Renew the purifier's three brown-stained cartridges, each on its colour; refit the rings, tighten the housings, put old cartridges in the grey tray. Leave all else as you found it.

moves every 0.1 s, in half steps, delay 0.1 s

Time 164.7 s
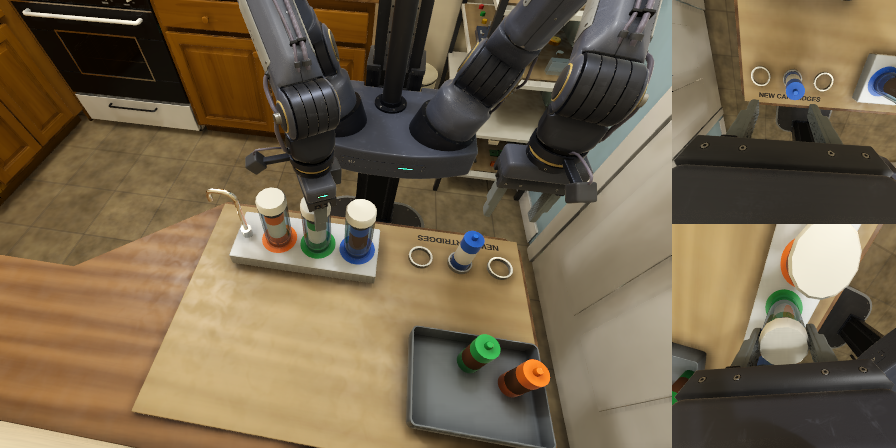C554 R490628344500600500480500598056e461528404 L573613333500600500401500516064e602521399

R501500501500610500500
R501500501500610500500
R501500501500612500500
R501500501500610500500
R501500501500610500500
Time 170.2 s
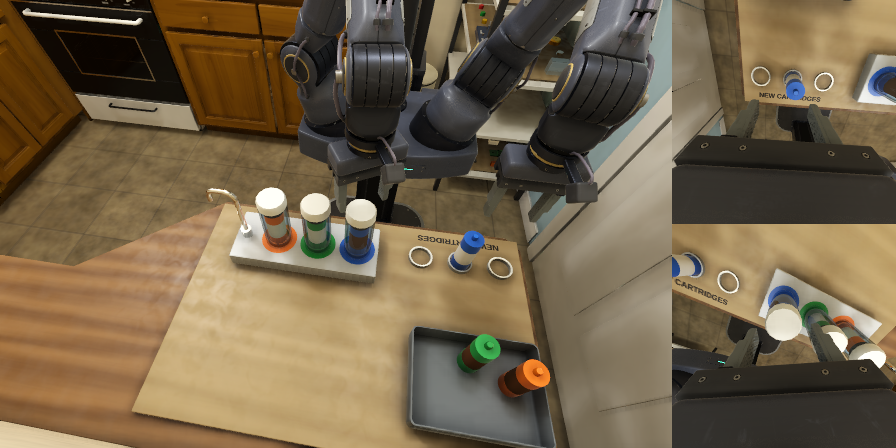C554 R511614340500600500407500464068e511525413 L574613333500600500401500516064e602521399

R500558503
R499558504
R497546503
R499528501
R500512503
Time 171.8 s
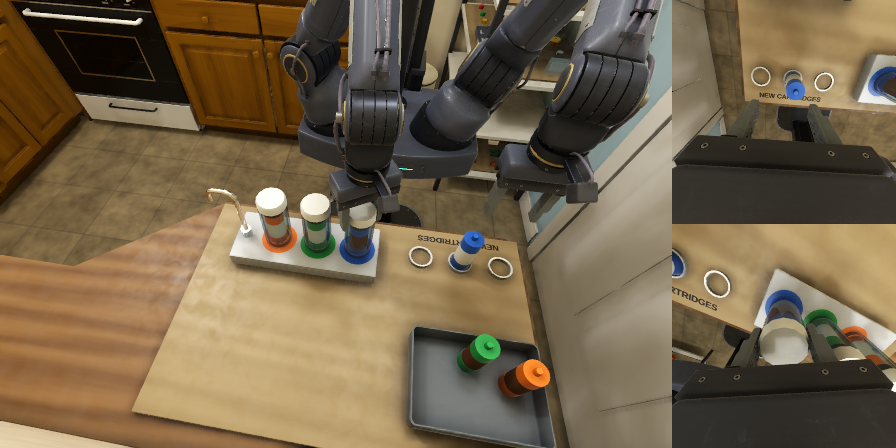C554 R512629340500600500408500460056e514528407 L574613333500600500401500516064e602521399

R497496503500394500500
R497496503500388500500
R497496503500390500500
R499496501500390500500
R499496501500386500500
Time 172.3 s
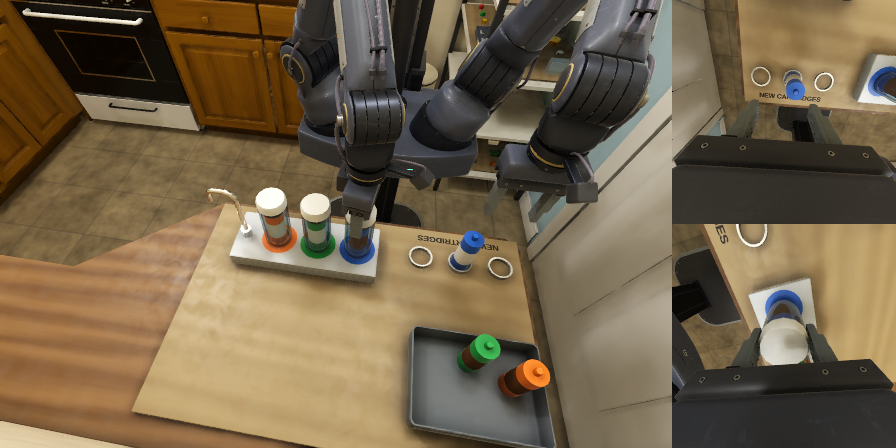C554 R512629341500600500479500402056e503526405 L574613333500600500401500516064e602521399

R499494501500390500500
R499494501500390500500
R499494501500390500500
R499494501500388500500
R499494501500388500500
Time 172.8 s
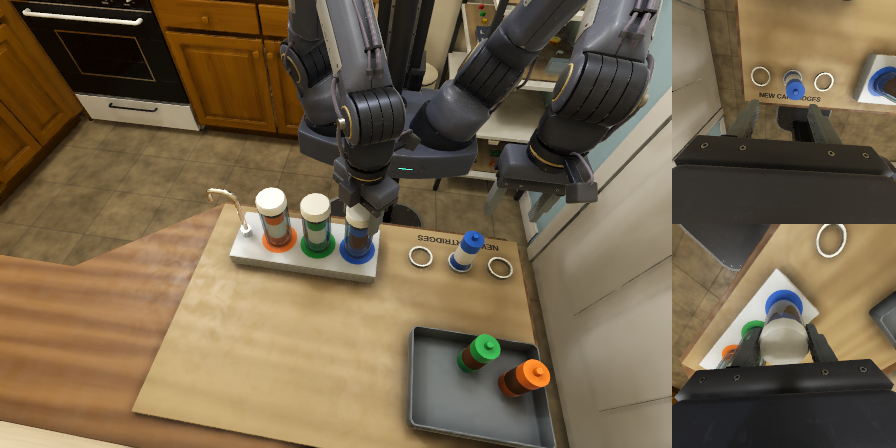C554 R512628341500600500571500429056e492525403 L574613333500600500401500516064e602521399

R499494501500388500500
R499494501500388500500
R499494501500388500500
R499494501500388500500
R499494501500388500500
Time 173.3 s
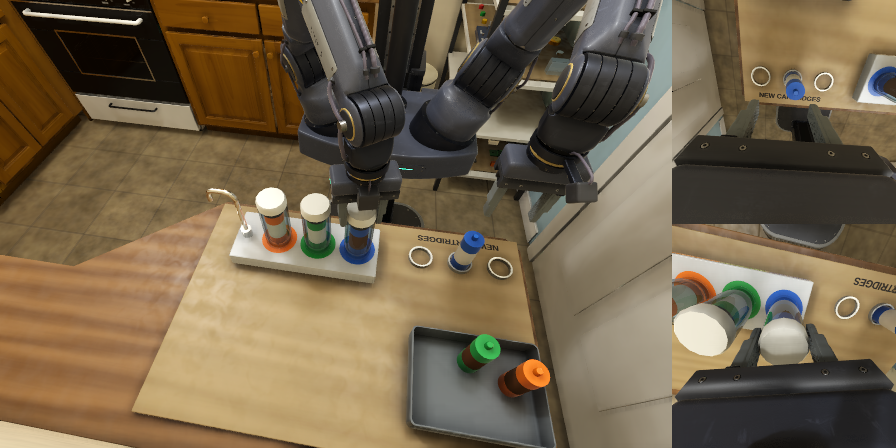C554 R511628341500600500598500521056e483526400 L574613333500600500401500516064e602521399

R500494500500388500500
R500494500500388500500
R500494500500388500500
R500494500500388500500
R500494500500388500500
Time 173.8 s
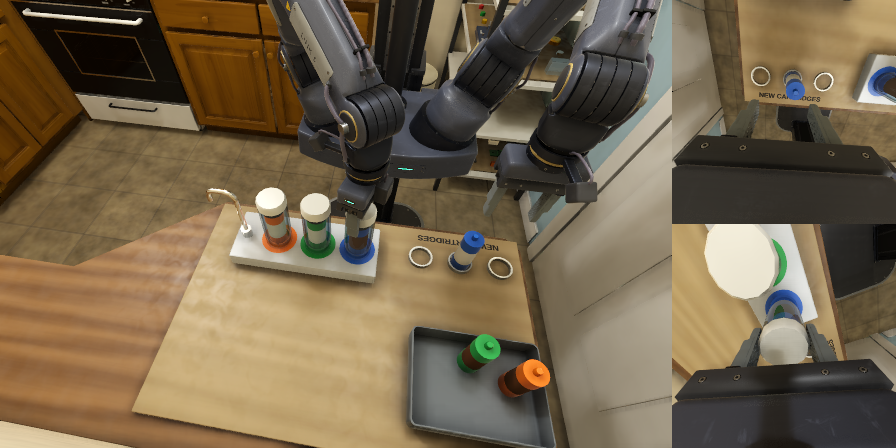C554 R511628341500600500536500593056e475529397 L574613333500600500401500516064e602521399

R499494501500388500500
R500494503499388501500
R500494503499388501500e483510492
R500494503500390500500
R500494503500390500500
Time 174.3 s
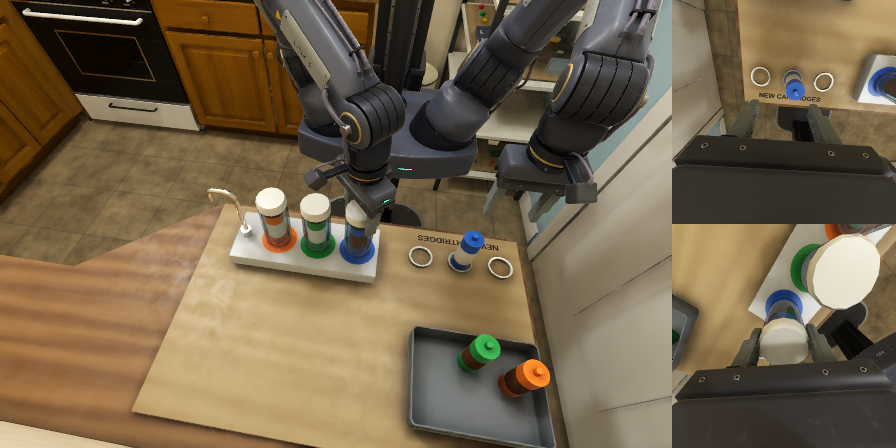C554 R511628341500600500440500580056e468532394 L574613333500600500401500516064e602521399

R500494503500390500500
R500494503500388500500
R500494503500390500500
R500494503500388500500
R499494501500396500500
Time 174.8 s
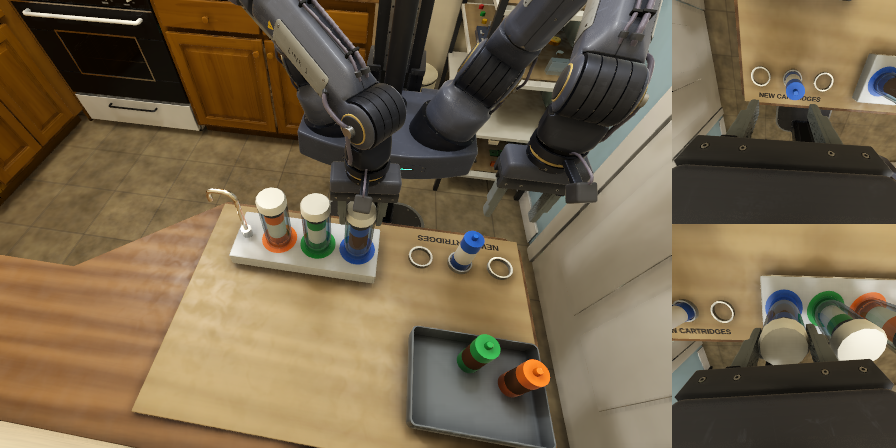C554 R511628340500600500400500495056e462536391 L574613333500600500401500516064e602522399

R499494501500432500500
R499494501500474500500
hold
hold
R499494501500502500511
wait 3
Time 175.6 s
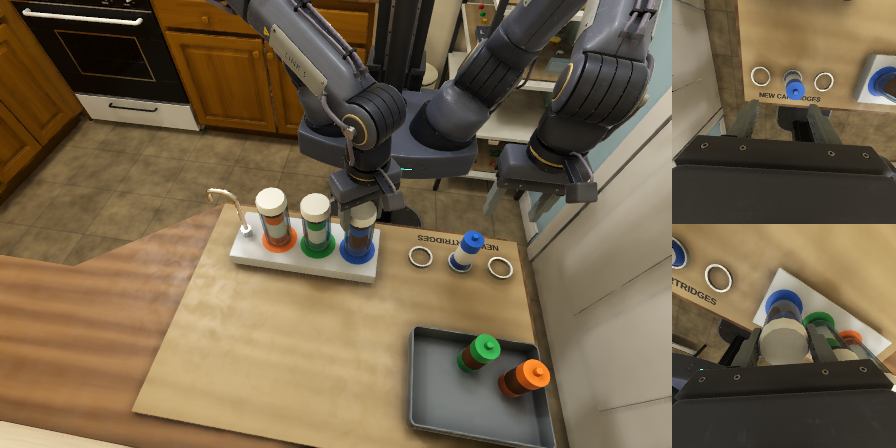C554 R512628340500600500410500456056e459538390 L574613333500600500401500516064e602522399

hold
R499498504500500500500
R500500503500508500500
R500500503500544500500
R500500503500584500500
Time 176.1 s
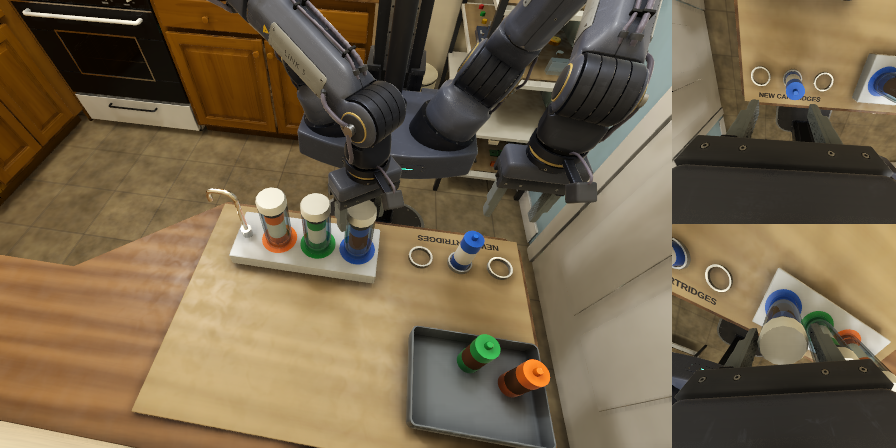C554 R511627340500600500410500457067e459538390 L573613333500600500401500516064e602521399

R500500503500606500500
R500500503500610500500
R500498503500610500500
R500498503500612500500
R500498503499612501500
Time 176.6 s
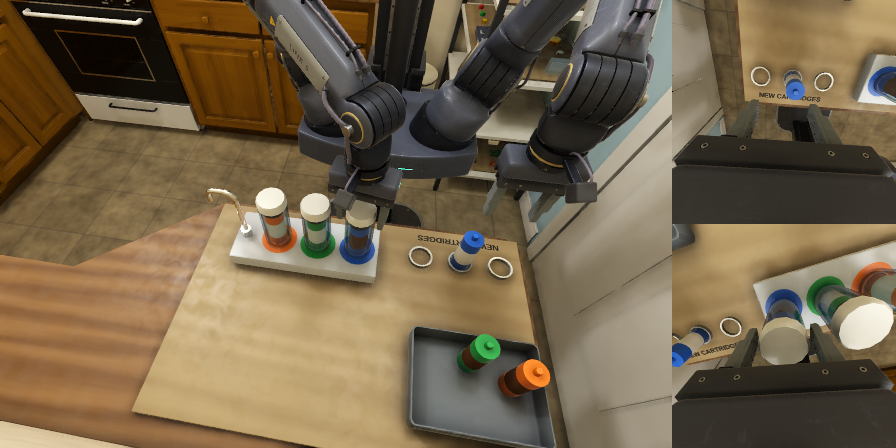C554 R511628341500600500409500542067e464534393 L574613333500600500401500516064e602522399

R500500503499612501500
R499500501500610500500
R499498501500612500500
R499498501500610500500
R500498503500612500500
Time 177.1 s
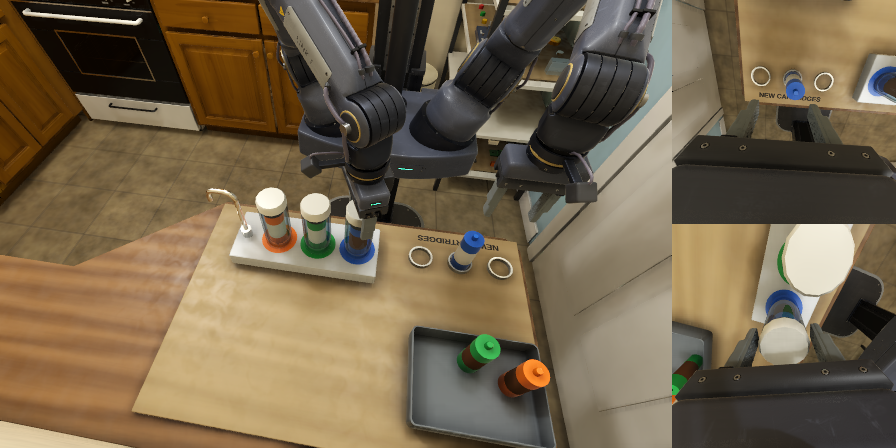C554 R511628341500600500486500599067e471530396 L574613333500600500401500516064e602522399

R500498503500614500500
R501498501500612500500
R499500501500612500500
R499500501500612500500
R500498503499610501500
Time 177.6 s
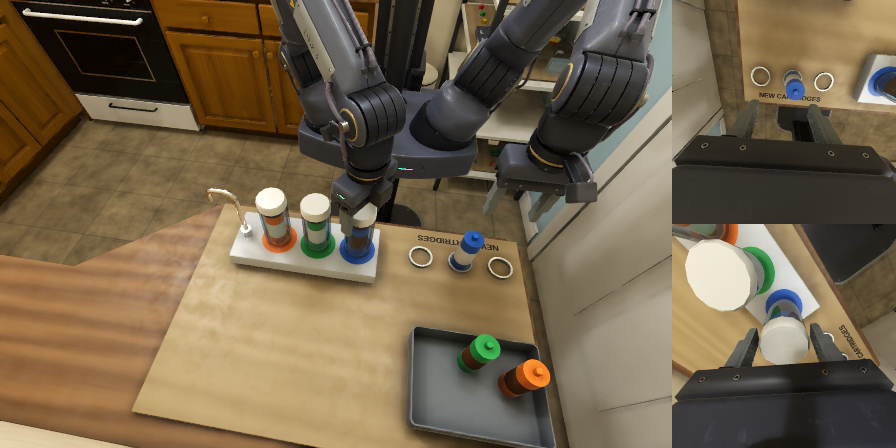C554 R511628340500600500576500565067e478528398 L574613333500600500401500516064e602522399

R500498503499612501500
R500500503500610500500e537492510
R499500501500610500500
R499498501500612500500
R500498503500610500500
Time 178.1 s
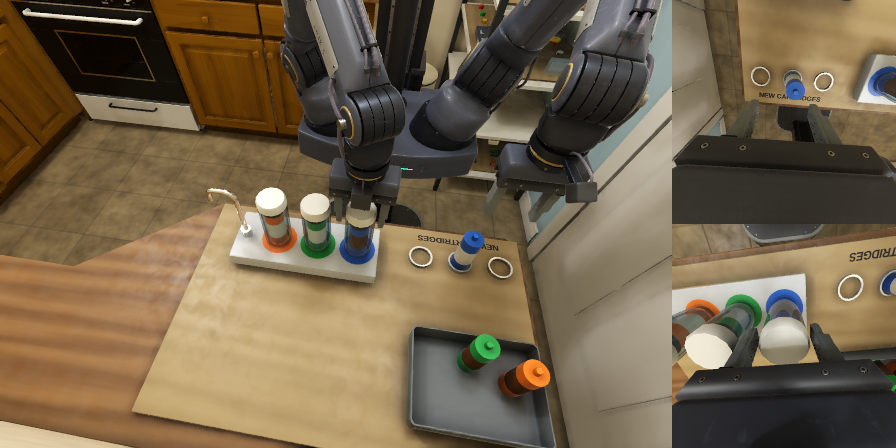C554 R511628341500600500596500472067e487526401 L574613333500600500401500516064e602521399

R500500503499612499500
R500500503497612500500
R499500501500610500500
R499498501500612500500
R499498501500612500500
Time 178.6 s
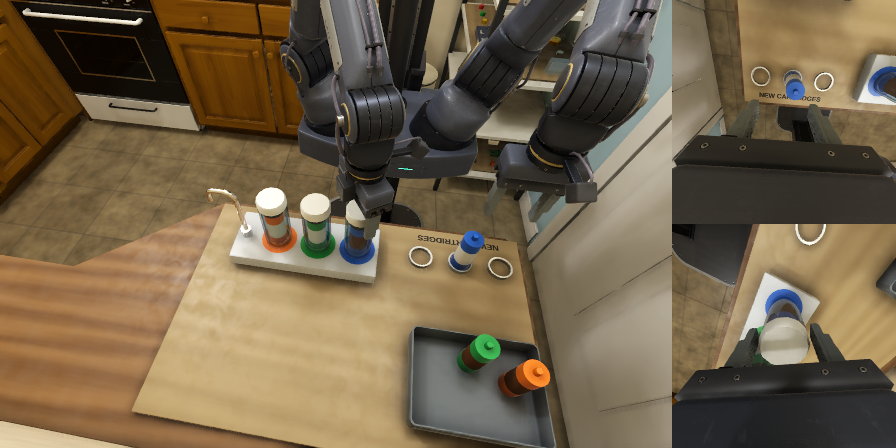C554 R511628341500600500529500404067e496525404 L574613333500600500401500516064e602521399

R500498503500612500500
R500500503500610500500
R500500503500610500500
R500500503500610500500
R499498501500602500500
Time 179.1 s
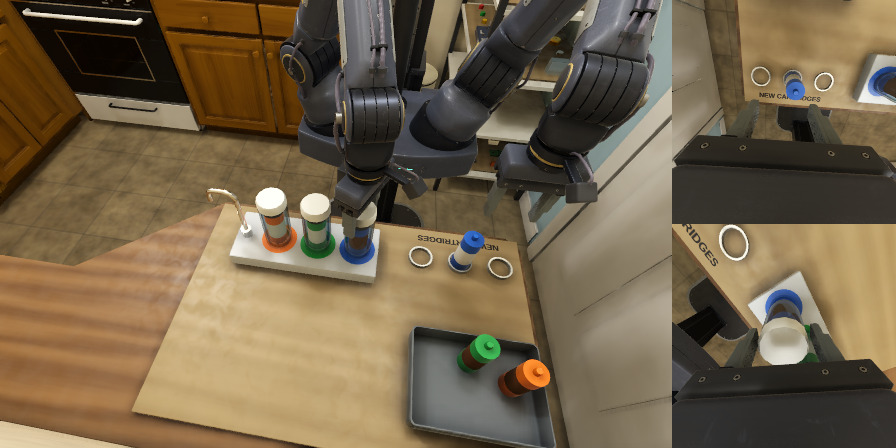C554 R511628341500600500435500424067e507526406 L574613333500600500401500516064e602521399

R499498501499566501500
R499498501499528501500
hold
R499500501500500500460
R500500503500500500460
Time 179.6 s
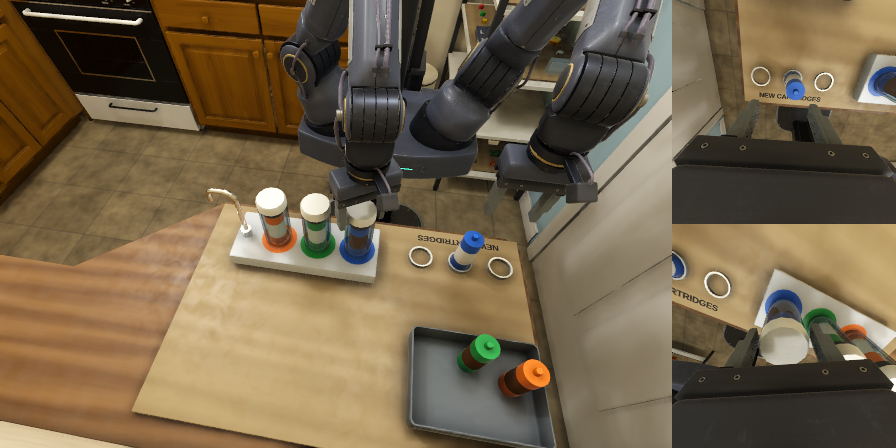C554 R511628340500600500407500464067e513528407 L574613333500600500401500516064e602521399

R500498503500500500460
hold
hold
R499500501499498499460
R499500501499492499490
R499500501500456500490
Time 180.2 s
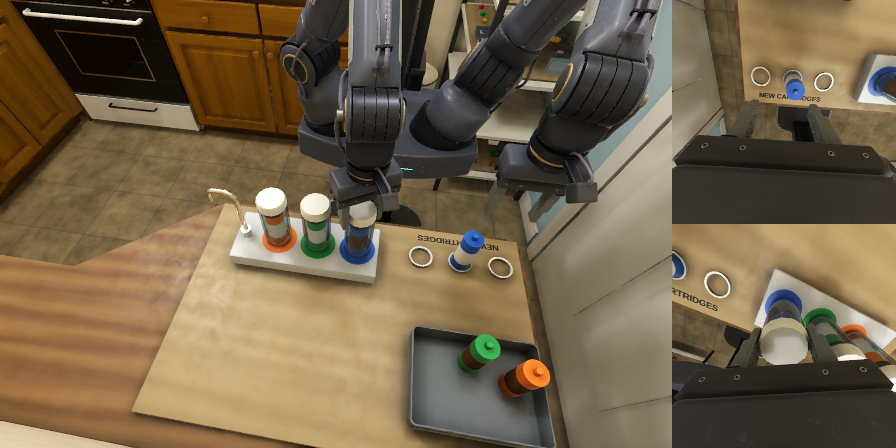C554 R512628340500600500407500464056e513528407 L574613333500600500401500516064e602521399

R499498501500416500490
R497498503500392500500
R497498503500390500500
R497498503500390500500
R499498501500388500500
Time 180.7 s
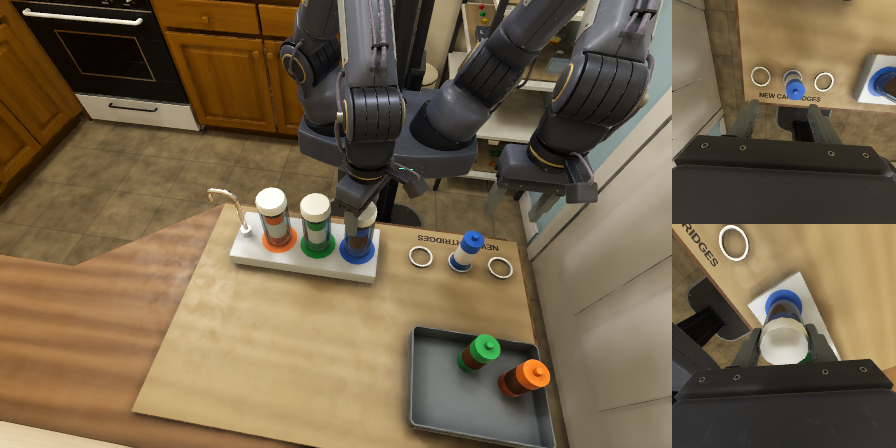C554 R512628341500600500451499413056e505526406 L574613333500600500401500516064e602521398

R499498501500388500500
R499496501500390500500
R499496501501390501500
R499496501501388501500
R499496501501388501500
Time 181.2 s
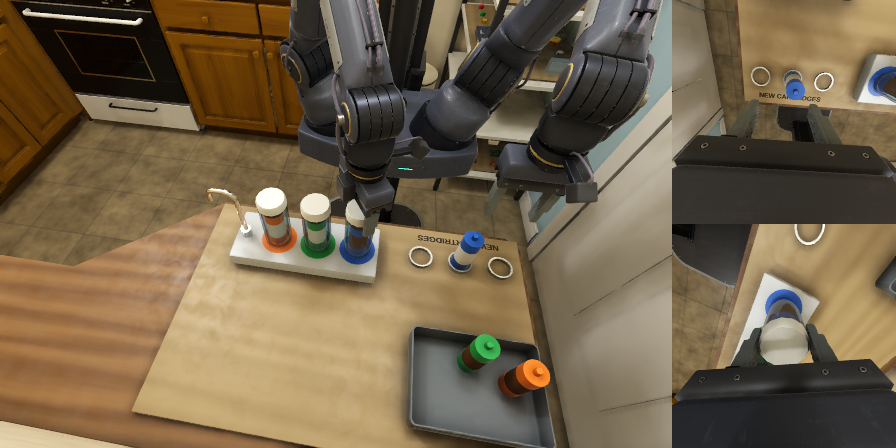C554 R512627341500600499547500412056e493525403 L574613333500600500401500516064e602521399

R499496501501388501500
R499496501501386501500
R499496501501388501500
R499496501501390501500
R499496501501390501500
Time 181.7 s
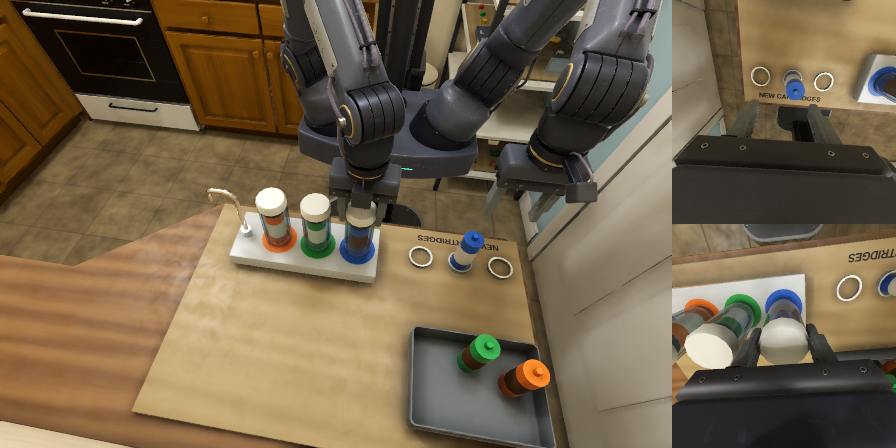C554 R512627341500600500600500492056e484526401 L574613333500600500401500516064e602521399

R499496501501388501500
R499496501500388503500
R499496501500388503500
R499496501499390501500
R500496500499388501500e481510491
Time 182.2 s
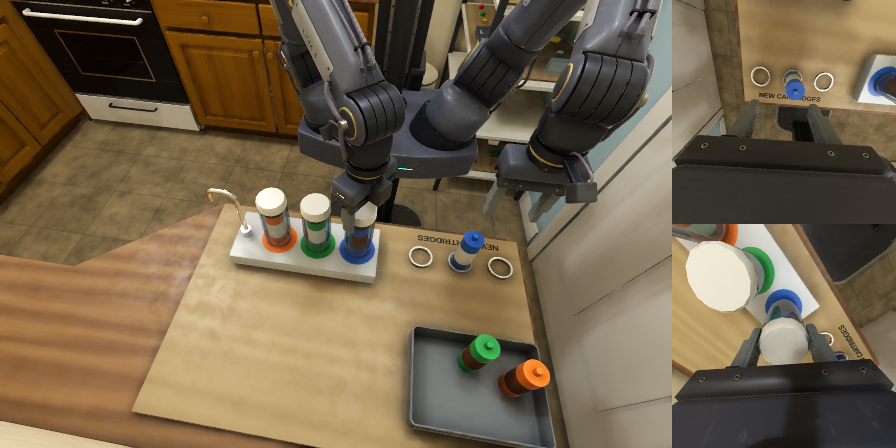C554 R511627341501600500562500579056e476528398 L574613333500600500401500516064e602521399

R500496500499388501500
R500496500499390501500
R499496501499390501500
R499496501499388501500
R500496503499388501500
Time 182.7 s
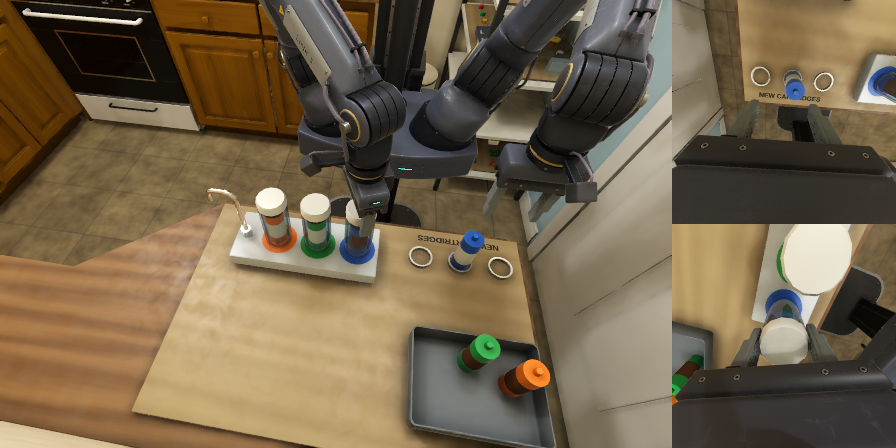C554 R511627341500600500467500595056e470531395 L573613333500600500401500516064e602522399

R500496503500388500500
R500496503500390500500
R500496503500388500500
R500496503500390500500
R500496503500388500500
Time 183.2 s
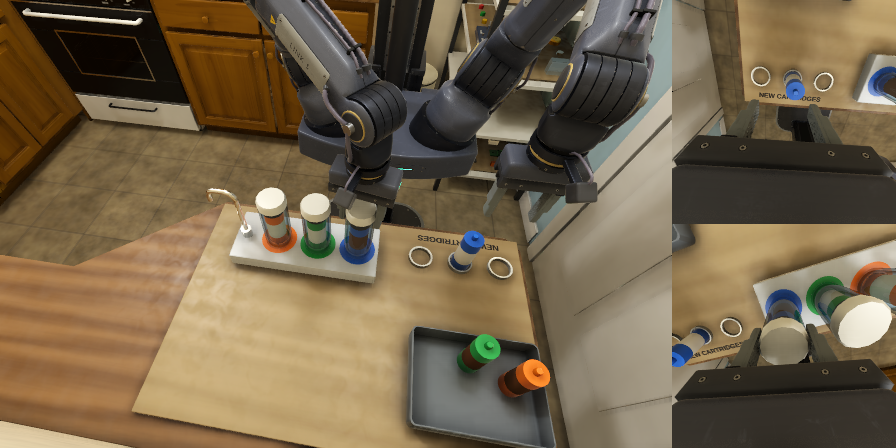C554 R511627340500600500403500524056e463535392 L574613333500600500401500516064e602522399

R500496503500396500500
R499496501500434500500
R499496501500472500500
hold
hold
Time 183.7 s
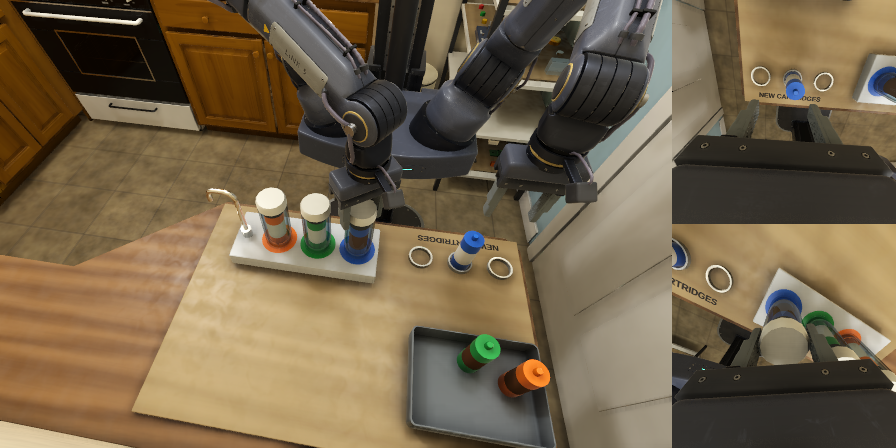C554 R512627340500600500410500456056e459538390 L574613333500600500401500516064e602522399

R499496501500502500511
hold
hold
hold
hold
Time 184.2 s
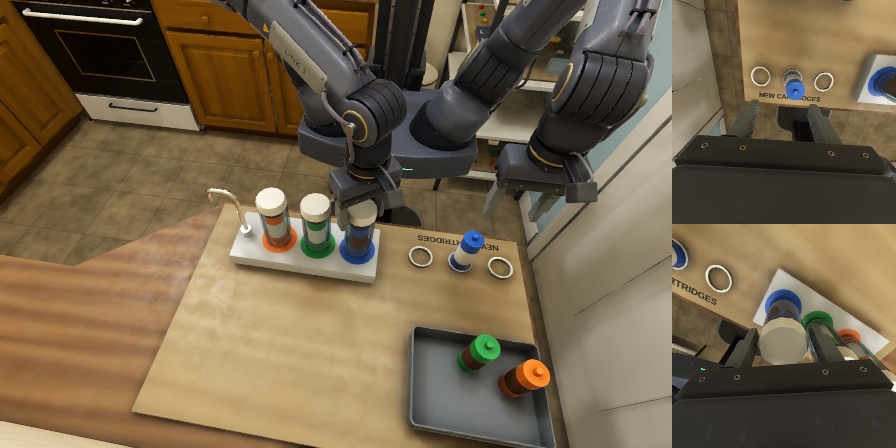C554 R511627340500600500410500456067e459538390 L574613333500600500401500516064e602522399

hold
R500500503500506500500
R500500503500544500500
R500500503500584500500
R500498503500608500500
R500498503500612500500
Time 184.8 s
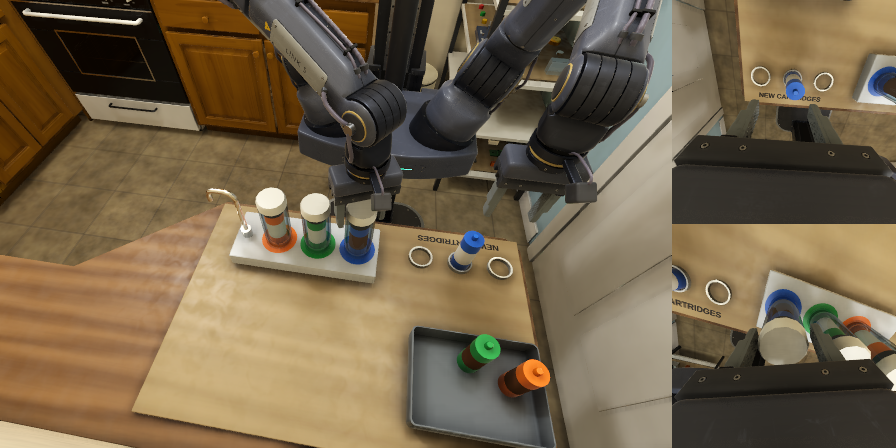C554 R511627340500600500401500484067e461536391 L573613333500600500401500516064e602522399

R500498503499612499500
R500500503499610499500
R500500503500610500500
R500500503501612501500
R499498501500612500500
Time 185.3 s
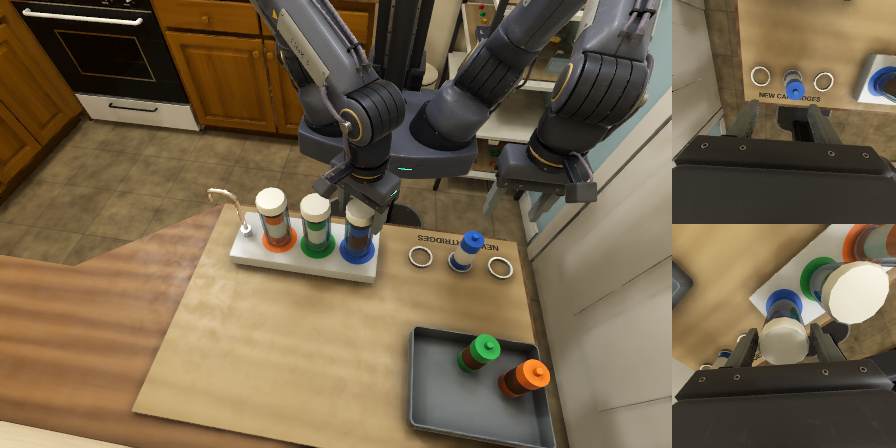C554 R511627341500600500433500574067e467532394 L573613333500600500401500516064e602522399

R499498501500610500500
R499498501500612500500
R500498503500612500500
R500498503499612501500
R500500503500610500500
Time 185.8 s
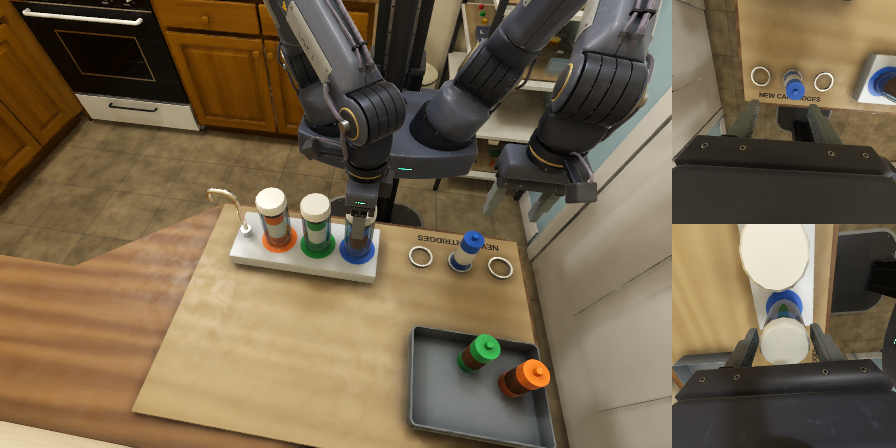C554 R511627341500600500527500596067e473529397 L574613333500600500401500516064e602522399

R499500501500610500500
R499500501500612500500
R500498503500610500500e537492510
R500498503500610500500
R501498501500608500500
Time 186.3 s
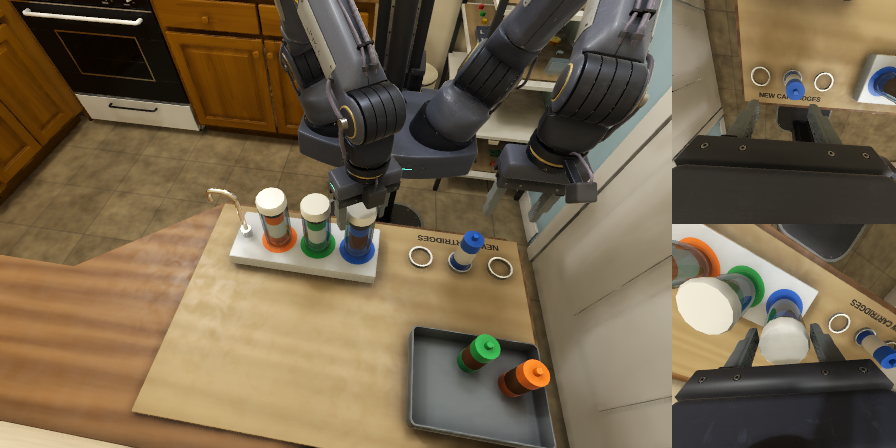C554 R511627341500600500595500530067e481527400 L574613333500600500401500516064e602522399

R499500501500610500500
R499500501500612500500
R500498503500610500500
R500498503500610500500
R499498501499610501500
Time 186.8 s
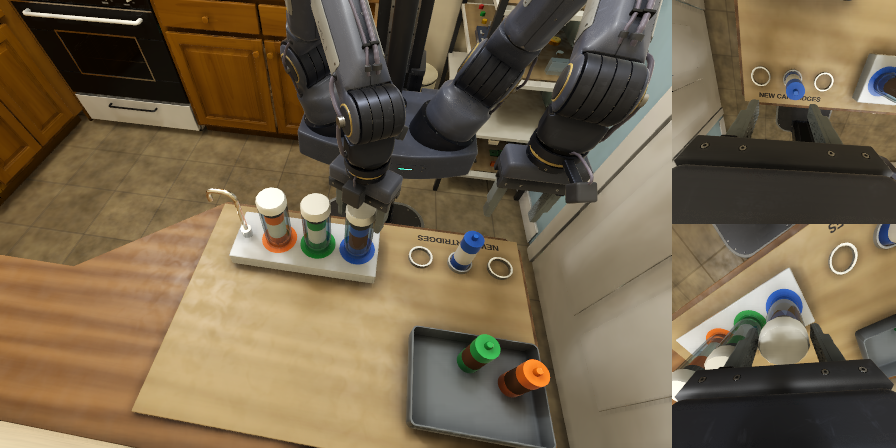C554 R511627341500600500577500437067e490525402 L574613333500600500401500516064e602522399

R499500501499612501500
R500500503500610500500
R500500503499612499500
R499498501499612499500
R499498501500612500500
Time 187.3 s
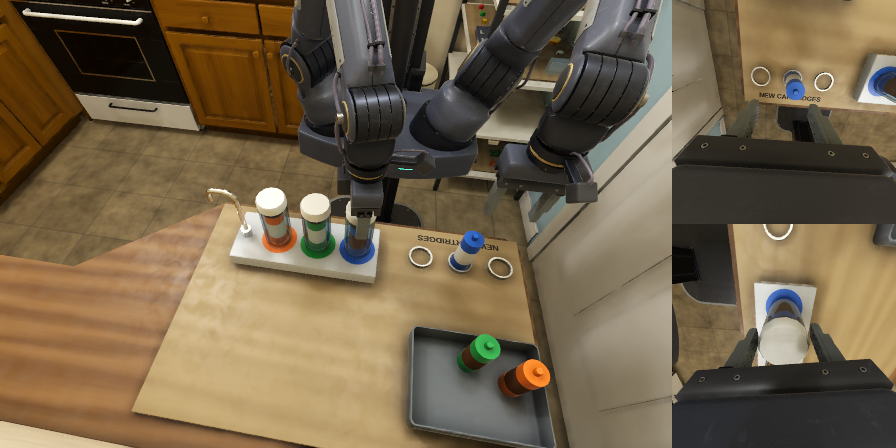C554 R511627340500600500489500401067e500525405 L574613333500600500401500516064e602522399

R499498501500612500500
R500500503500612500500
R500500503500604500500
R500500503500566500500
hold
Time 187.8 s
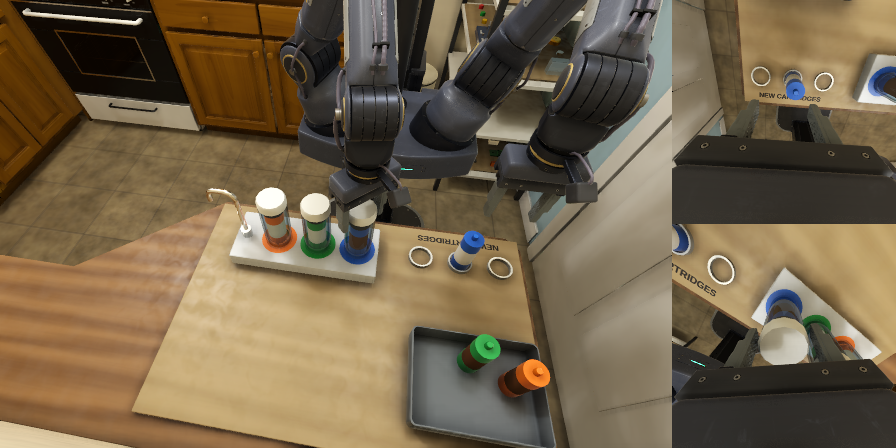C554 R512627341500600500412500453067e511527407 L574613333500600500401500516064e602522399

R497498503500504500500
R497498503500500500460
R499498501500500500460
R500500503500498500460
hold
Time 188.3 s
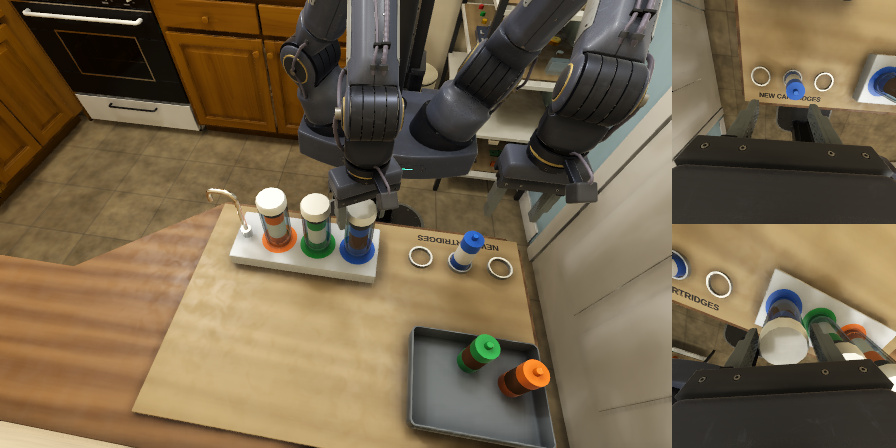C554 R511627340500600500407500464067e512528408 L574613333500600500401500516064e602522399

R499498501499500501460
R499498501500500500490
R499498501500492500490
R499498501499456501490
R499498501500416500500
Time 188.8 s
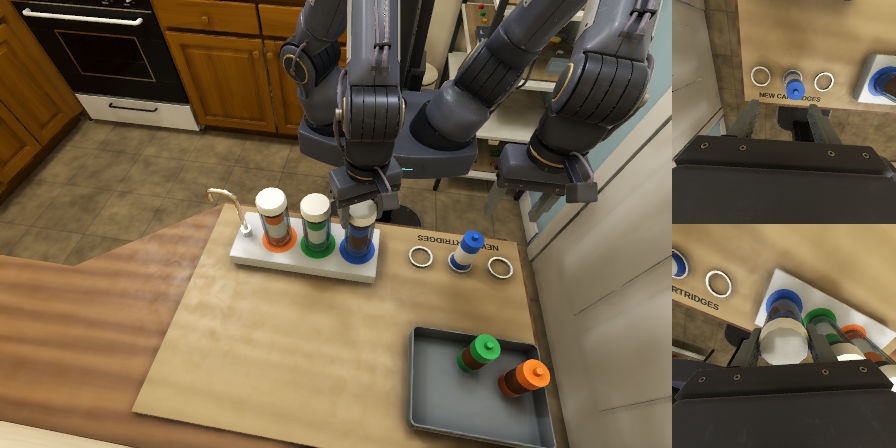C554 R512627341500600500407500462056e512528407 L574613333500600500401500516064e602522399

R499496501500394500500
R499496501500390500500
R499496501500390500500
R499496501500390500500
R499496501500390500500
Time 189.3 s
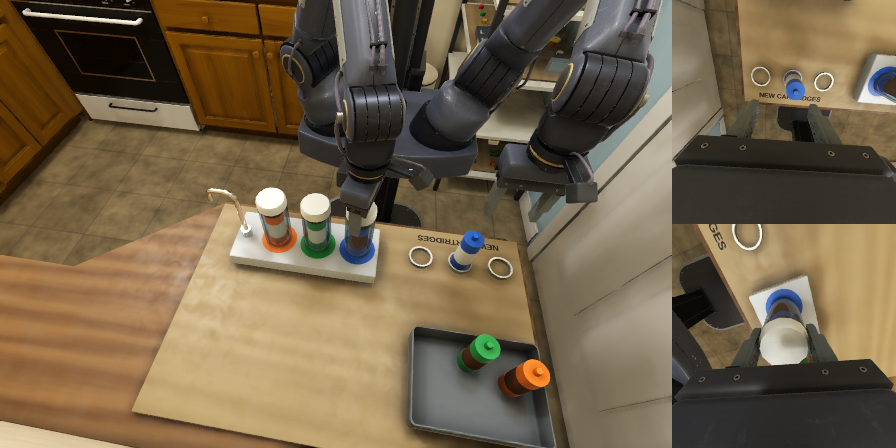C554 R512627341500600500471500404056e502525405 L574613333500600500401500516064e602522399

R499496501500388500500
R499496501500388500500
R499494501500390500500
R499494501500390500500
R499494501500388500500
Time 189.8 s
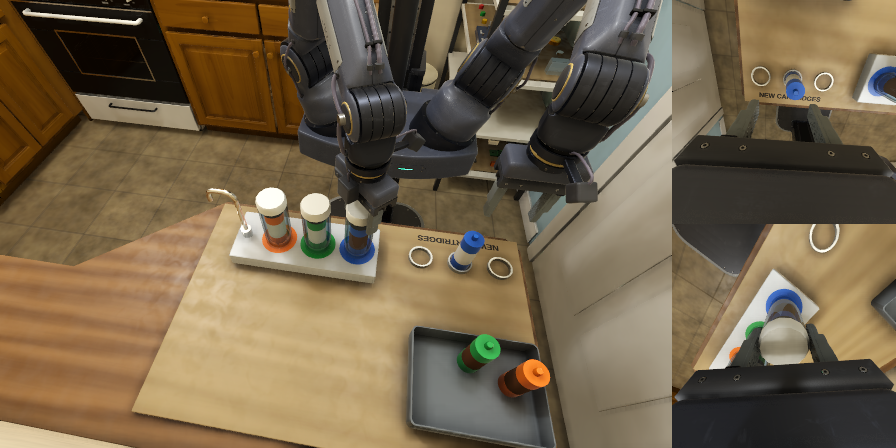C554 R512627341500600500563500423056e491525403 L574613333500600500401500516064e602522399

R499494501500388500500
R499494501500390500500
R499494501500388500500
R499494501500388500500
R499494501500390500500
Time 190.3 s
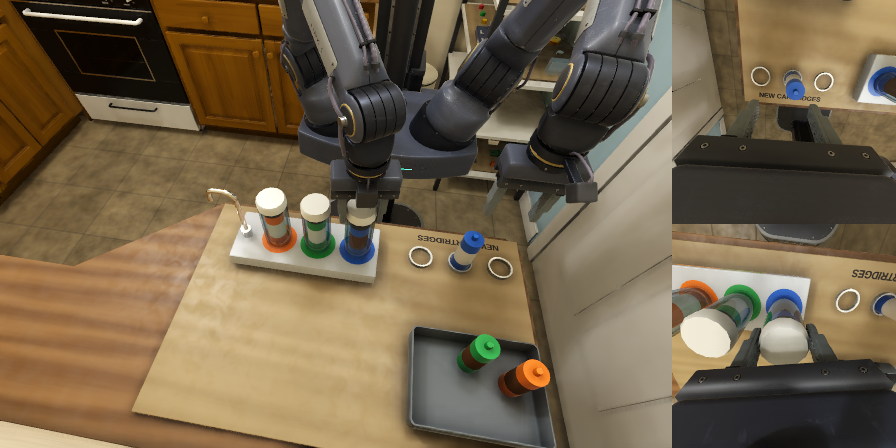C554 R511627341500600500599500512056e482526401 L574613333500600500401500516064e602522399

R499494501501390501500
R499494501501390501500
R499494501501388501500
R499494501501388501500
R499494501500388500500
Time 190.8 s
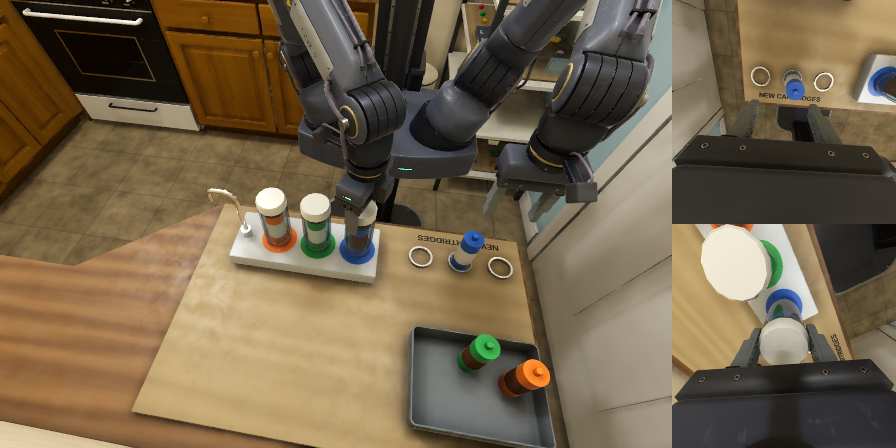C554 R511627341500600500545500589056e474528398 L574613333500600500401500516064e602522399

R499494501500388500500e481508491
R499494501500388500500
R499494501500388500500
R499494501499388501500
R499494501499390501500
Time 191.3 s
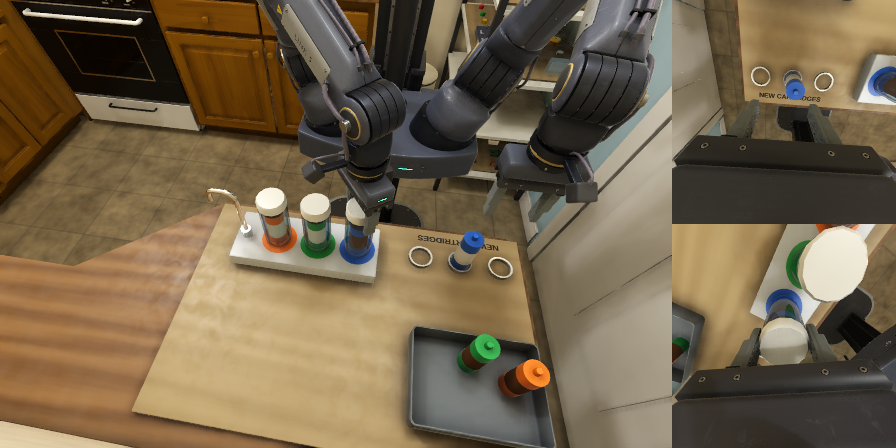C554 R511627341500600500449500586056e468531395 L574613333500600500401500516064e602521399

R499494501500390500500
R499494501499390501500
R499494501499390501500
R499494501500388500500
R499494501499394501500
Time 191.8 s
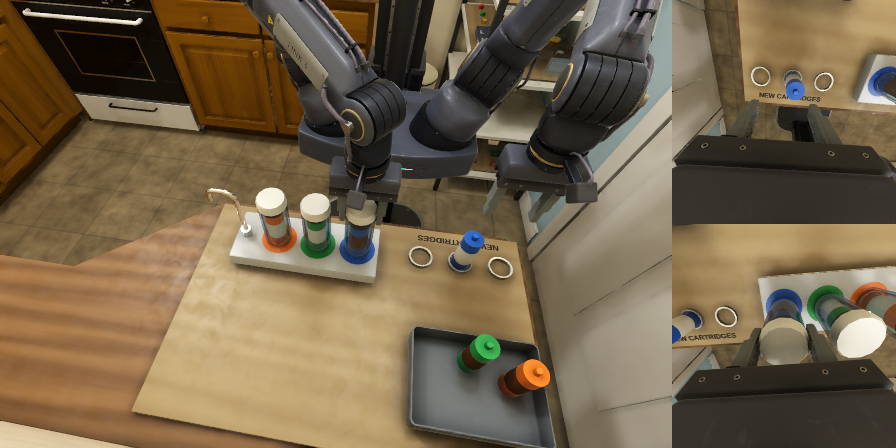C554 R511626341500600500400500505056e462535392 L574613333500600500401500516064e602521399

R499492501499434501500
R500494503500472500500
hold
hold
hold
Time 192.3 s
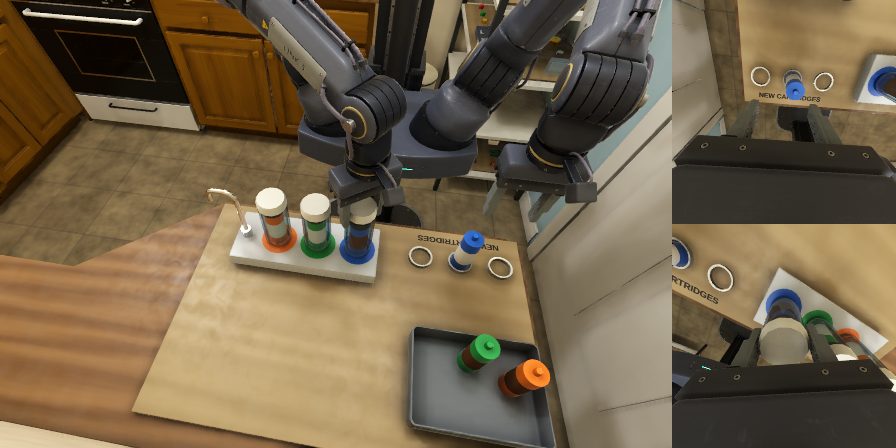C554 R511625340500600500410500456056e459537391 L573613333500600500401500516064e602521399

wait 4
R500484503
R500468503
R501442501
R501422501
R500406503
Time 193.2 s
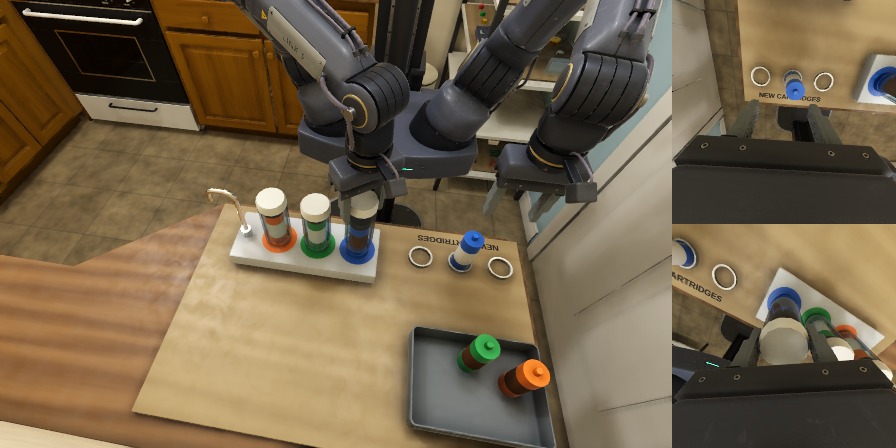C554 R512619341500600500410500456056e459535393 L573613333500600500401500516064e602521399

R500398503
R500398503
R497406503
R482428502500506500500
R462448500500512500500 L496498502
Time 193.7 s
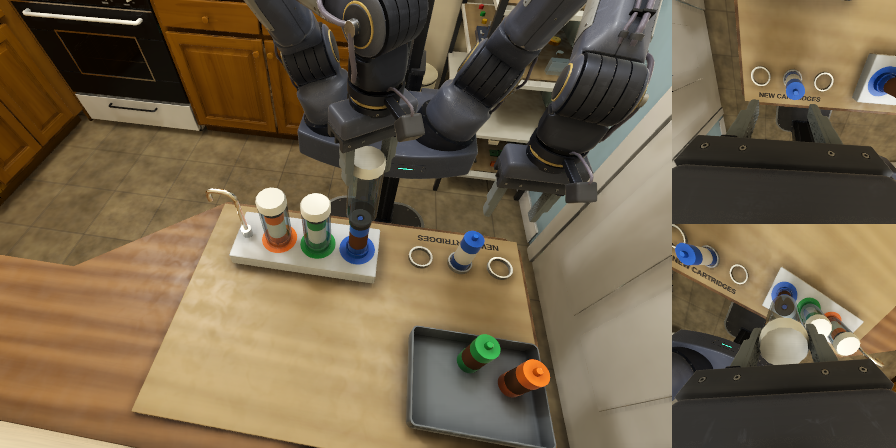C554 R512595341500600500410500456056e460531400 L574613333500600500401500516064e602521399

R431472498500522500500 L470498505
R408486496500530500500 L441500510
R392496495500534500500 L410500514
R392498495500534500500 L394500516
R394500496499534501500 L384500518
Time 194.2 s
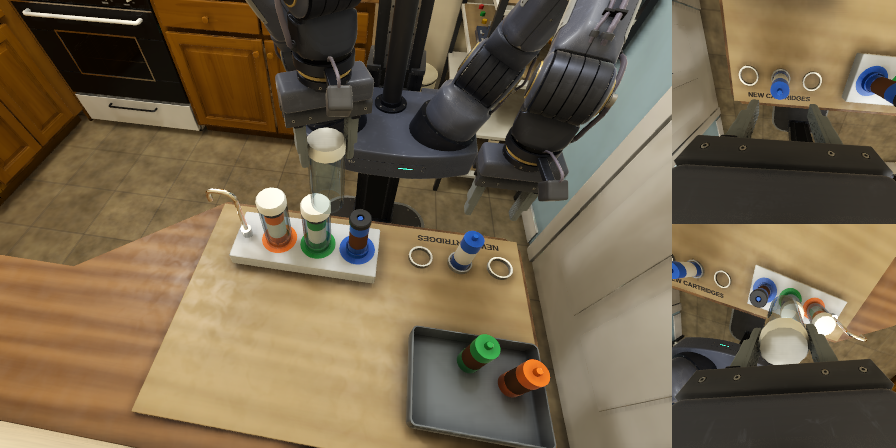C554 R493587339501600500403501475056e455529408 L563613334500600500401500516064e598521396

R392500495499536501500 L382500518
R397500496501534501500 L384500518
R399500496501532501500 L386500516
R418500497499526501500 L386500516
R441498499499520501500 L389500516
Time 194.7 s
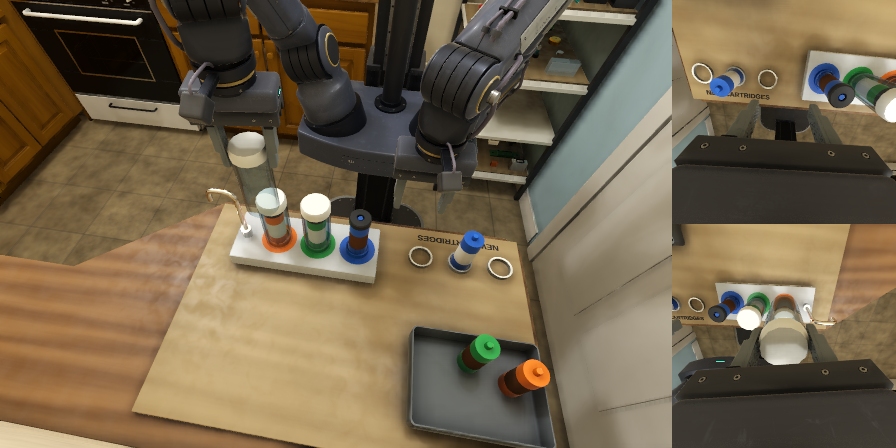C554 R466588337500600500400500506056e449529414 L533614338500600500401500516064e583523389

R469498501 L407500514
R490498502500504500500 L432500510
L463498507
hold
hold
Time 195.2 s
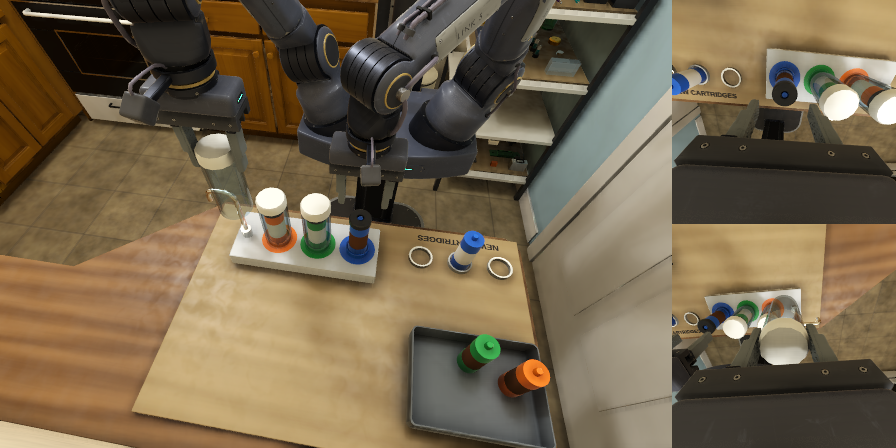C554 R457588337500600500401500515056e448529415 L511614341500600500401500516064e570526385

hold
hold
hold
R504498501 L504500501
R506498500
L504498501
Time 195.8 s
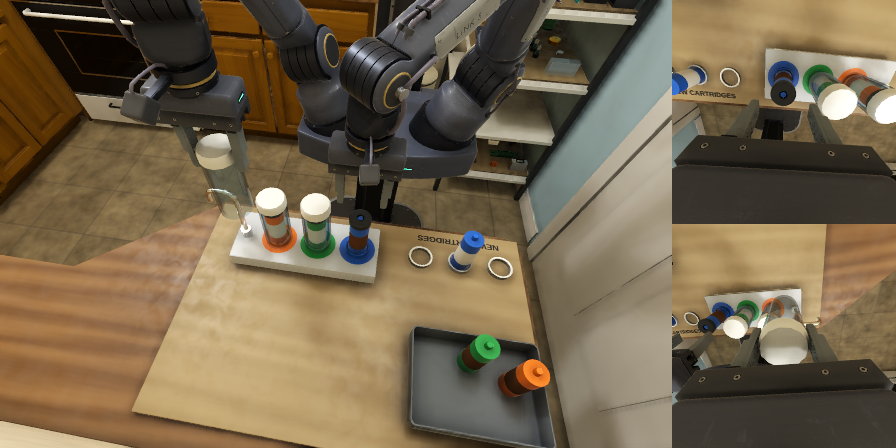C554 R457588337500600500401500515056e448529415 L511614341500600500401500516064e570526385

L504498501
hold
hold
L501520501
L501544501
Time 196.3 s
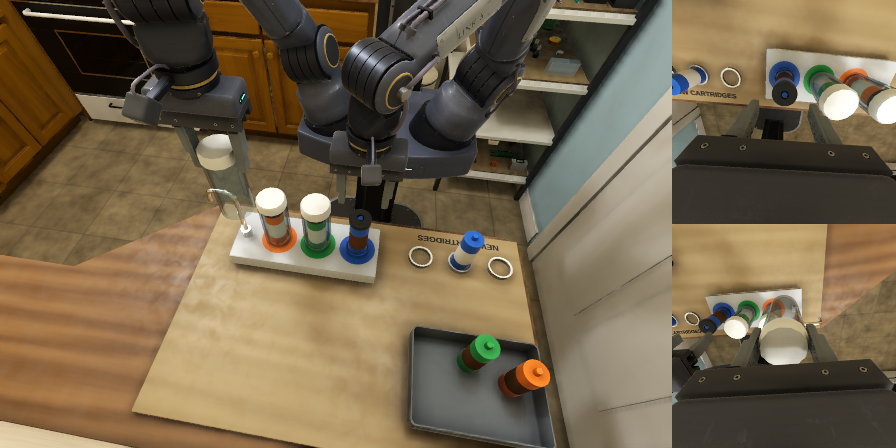C554 R458588337500600500401500515056e448529415 L512614341500600500401500516064e570526385

L501556501
L501552501
L501542501
L501526501
L501510501
